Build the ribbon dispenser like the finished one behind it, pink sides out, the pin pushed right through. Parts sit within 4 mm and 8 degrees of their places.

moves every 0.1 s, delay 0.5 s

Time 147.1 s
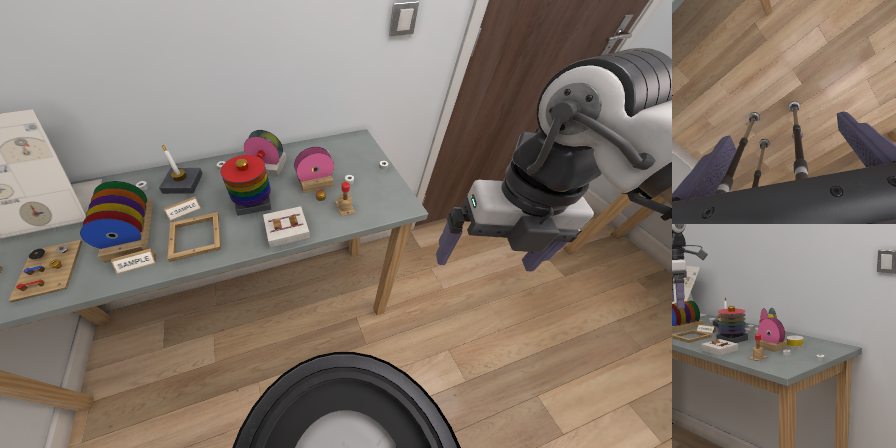C549 R553584305500600500600500490110e581545222

hold
B501499501
B504495502
B509489505
B514483508
B518477510
B522472512
B526468514
B530465517
B533461518
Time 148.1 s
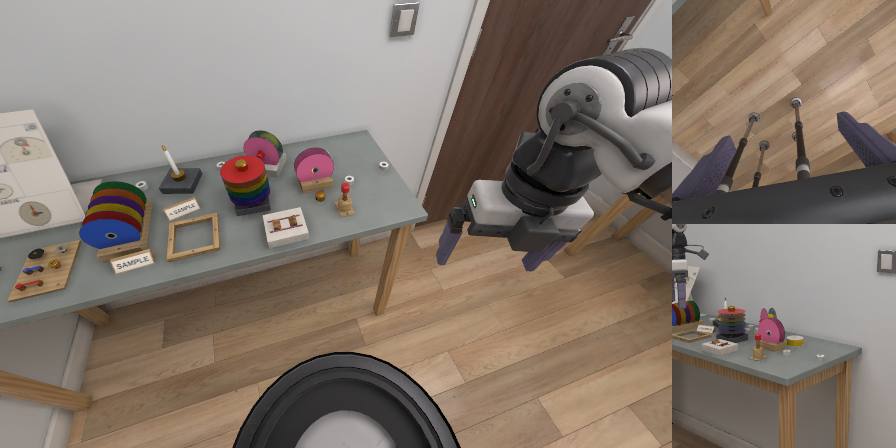C549 R553584305500600500600500490110e582545223

B534458519
B536456520
B537456520
B538455521
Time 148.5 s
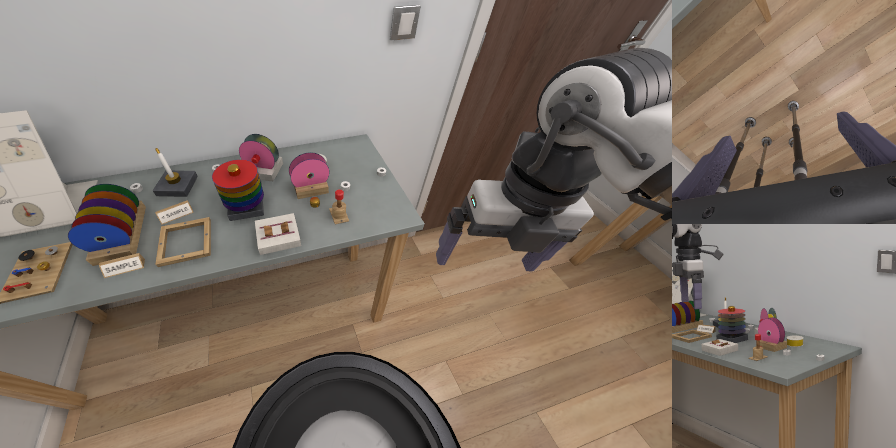C549 R553584305500600500600500490110e581545222

B537455521
B536456520
B535458519
B533460518
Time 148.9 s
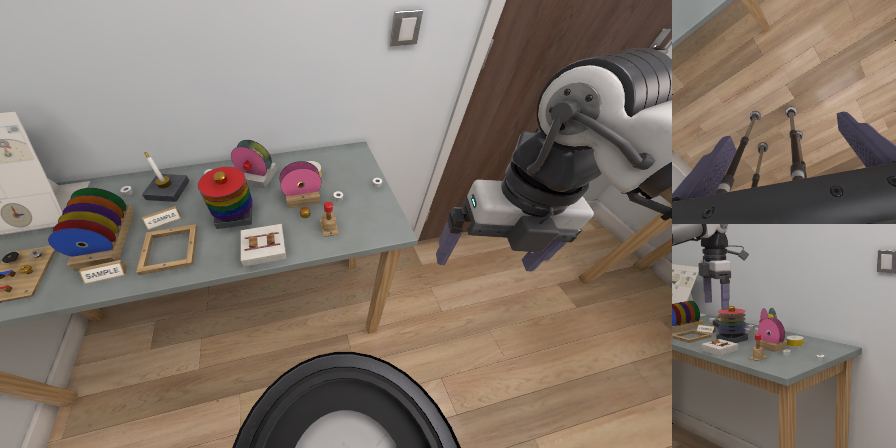C549 R553584305500600500600500490110e581545222

B530463517
B527467515
B524472513
B520476511
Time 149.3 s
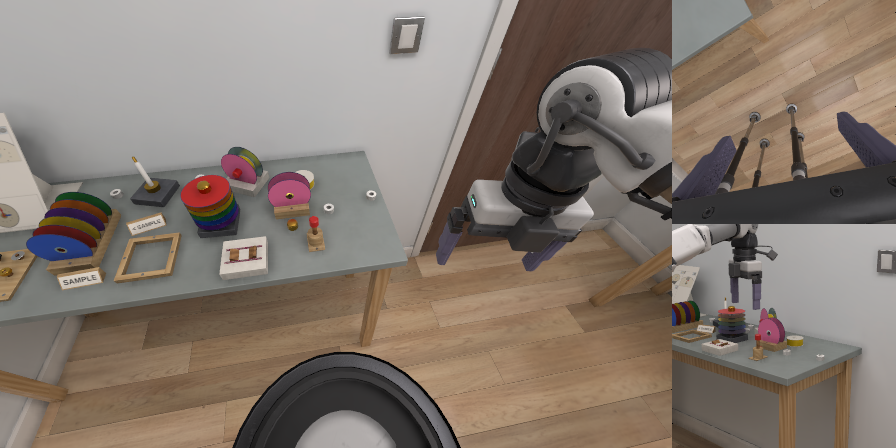C549 R553584305500600500600500490110e581545222

B515481509
B510487506
B506493503
hold
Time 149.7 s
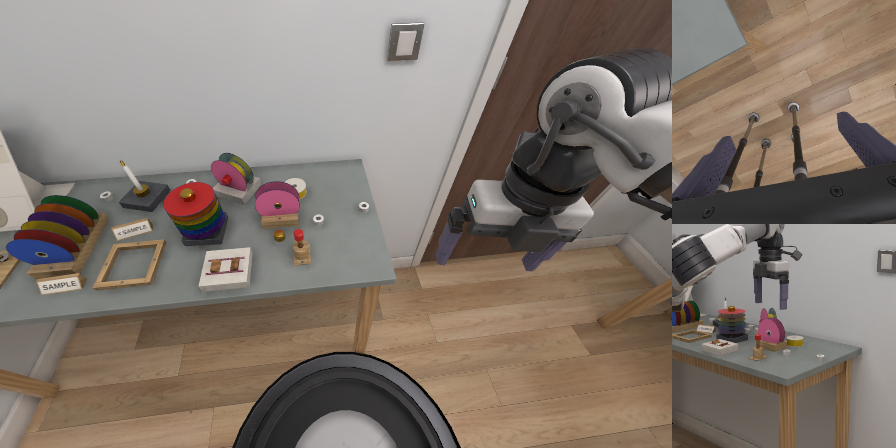C549 R553584305500600500600500490110e581545222

hold
hold
hold
hold
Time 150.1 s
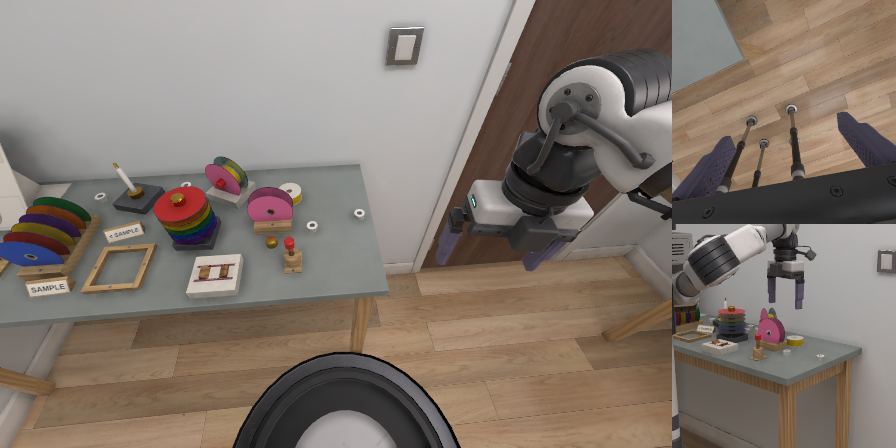C549 R553584305500600500600500490110e581545222

R494505508498503500500
R486510518496507500500
R476517532493512501500e506486550
R469521541491516502500e509495569
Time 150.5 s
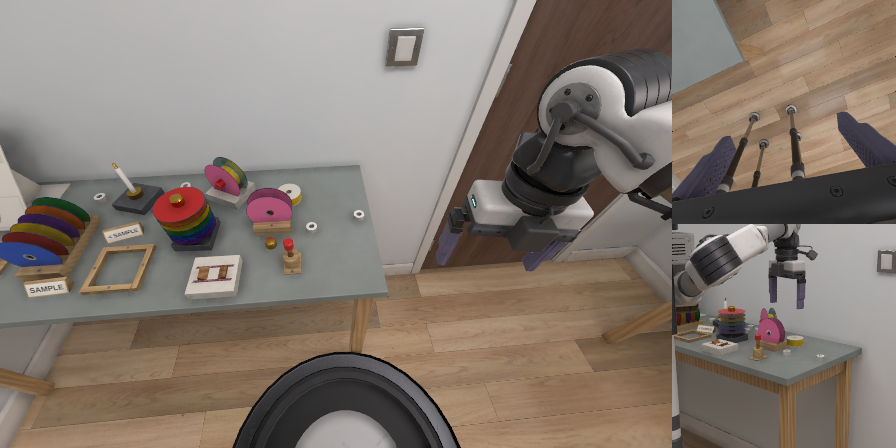C549 R553584305500600500600500490110e581545222

R464524546490518503500e505498578
R463525548491518503497e503511579
R462525548491519504500e497515576
R461526549491519505500
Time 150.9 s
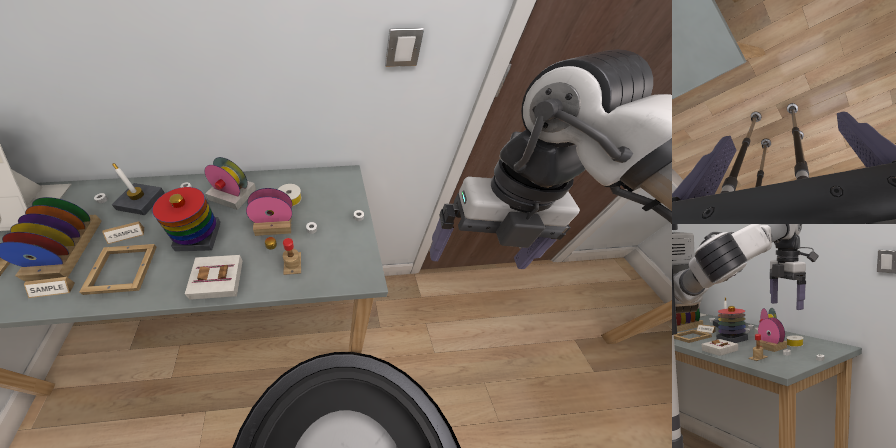C549 R548588312499600495598500482110e582541233

R461525549491519505496
R461525550492519506500
R461525550493519507500
R462525550493519507500
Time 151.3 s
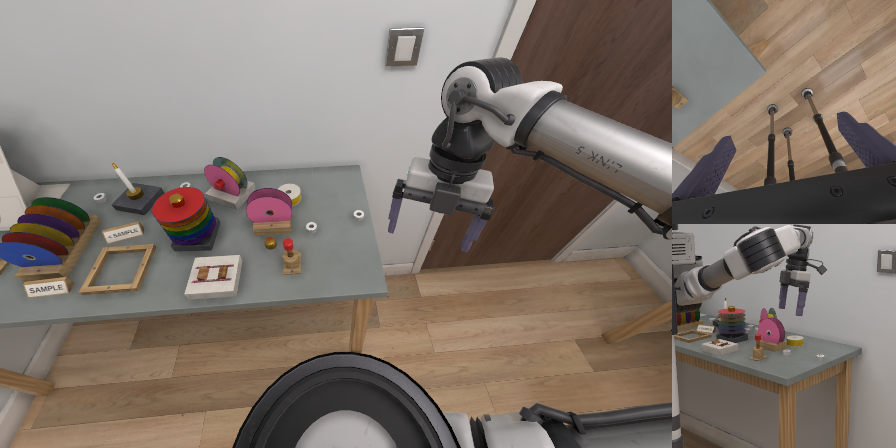C549 R533598331492598482591500457109e584544264

R461525550493519508500
R461525551494519508500
R461525552495519509497
R461524552495519509500e471527538
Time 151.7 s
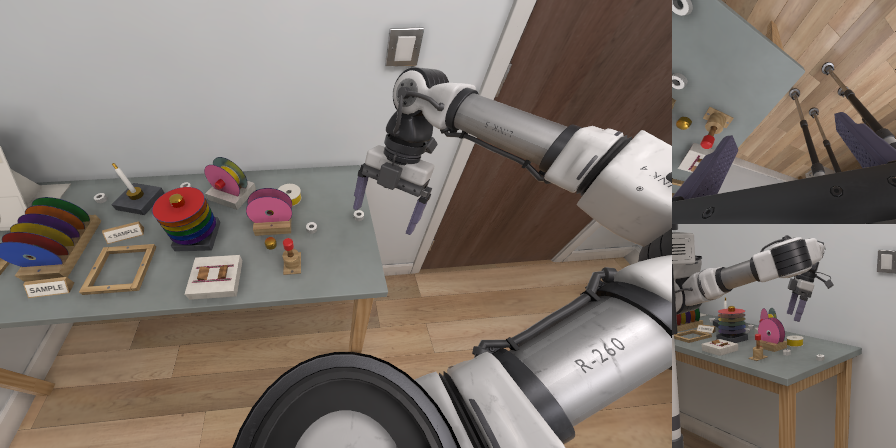C549 R518608351478594474576500435105e577550290

R460524553495519510500e469528535
R460524553496519510500
R461524554497519511500
R462524553498519511500
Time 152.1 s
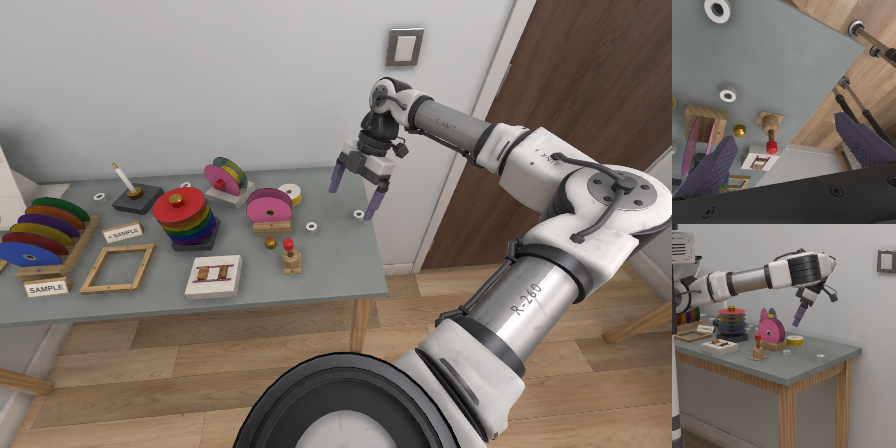C549 R504617369464589472560499420105e567561309

R466522549499518510500
R470519543499516508497
R478513533500512507500
R486509523500508505500
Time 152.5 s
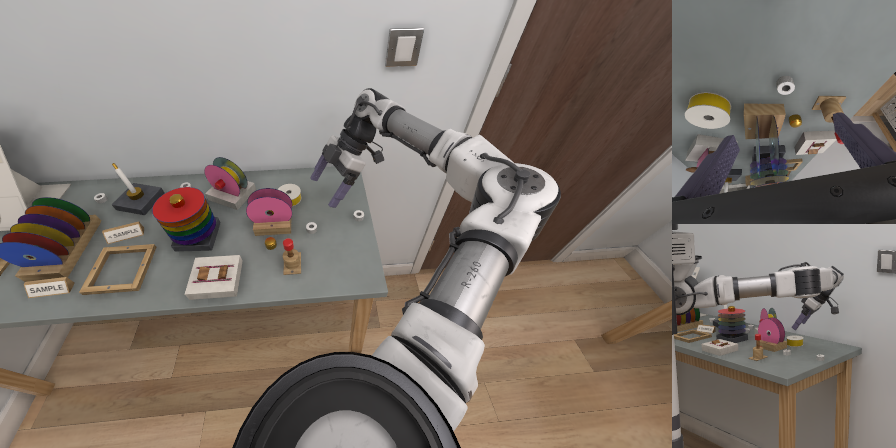C549 R486628393444580478534499406102e553573322

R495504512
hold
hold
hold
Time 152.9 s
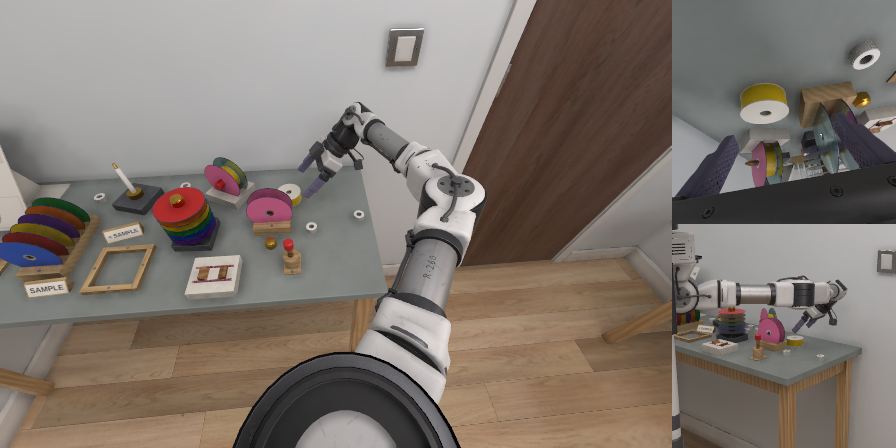C549 R474635408432573489515499401102e540583330

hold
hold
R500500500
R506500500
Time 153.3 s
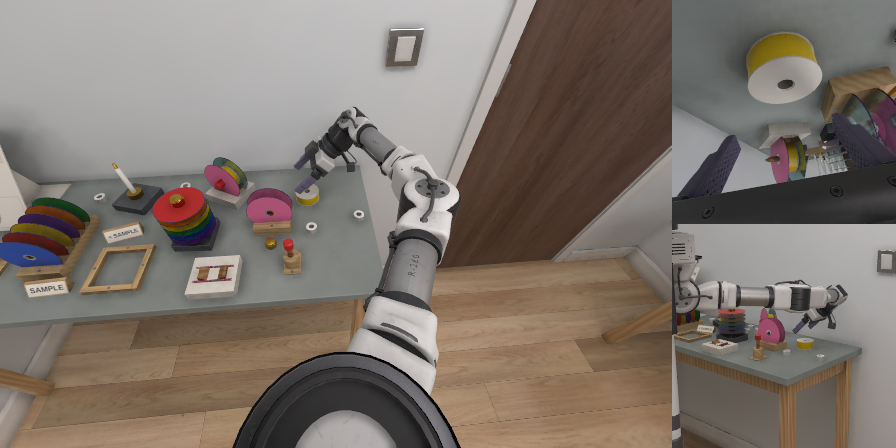C549 R472637412430571492511499401099e537584331

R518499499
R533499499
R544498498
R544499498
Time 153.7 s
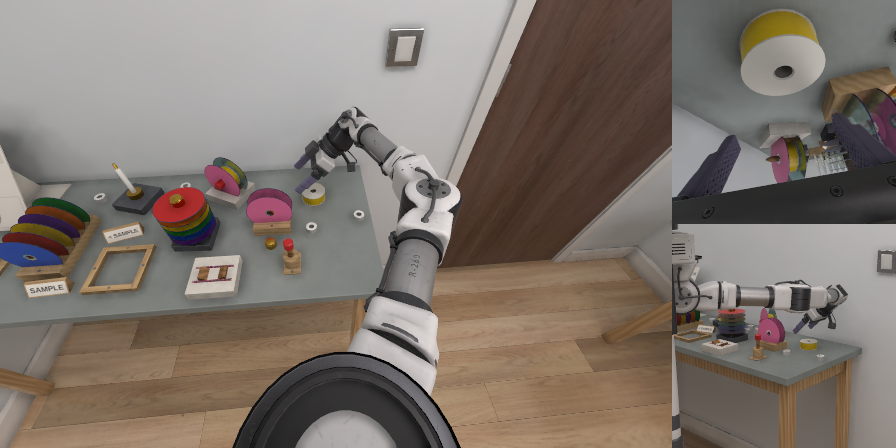C549 R472637412430571492511499401099e538584331

R534499498
R519500499
R508500500
hold
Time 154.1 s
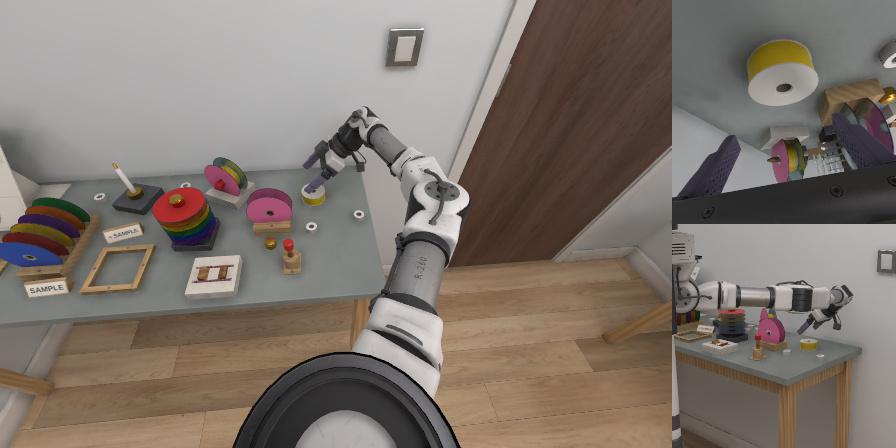C549 R484637412430571492510500401099e542584329

hold
R497507499
R493515499
R489524498
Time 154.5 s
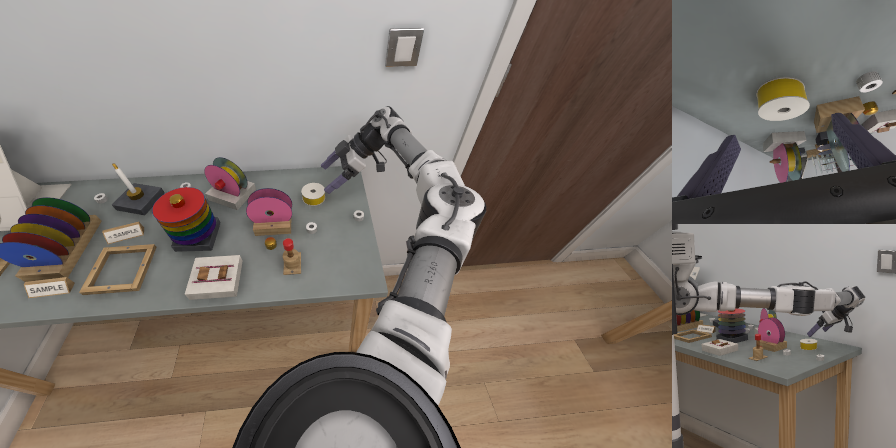C549 R493636411430571492511500401099e545585327

R485526498
R483525498e494510501
R482521498e494507501
R485515498
R489511499
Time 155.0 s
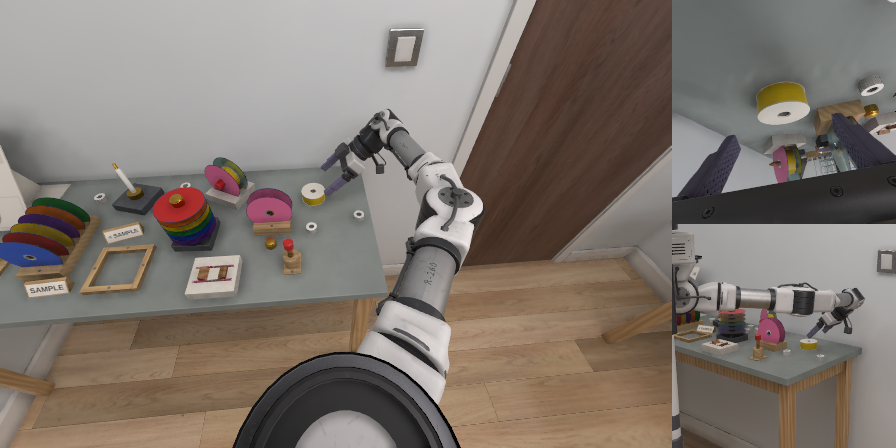C549 R491640411430571492511499401099e544587327

R495506500
hold
R500500500
hold
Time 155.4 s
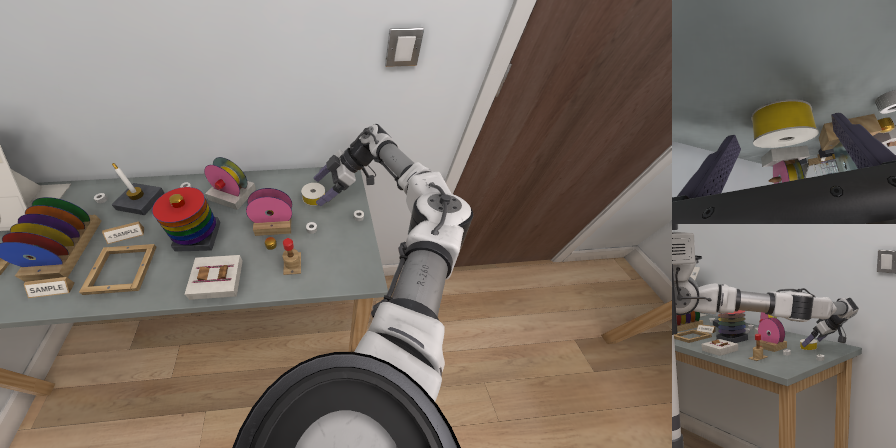C549 R485650410430571492511500401099e542591328

hold
R500500500500500500468
hold
hold
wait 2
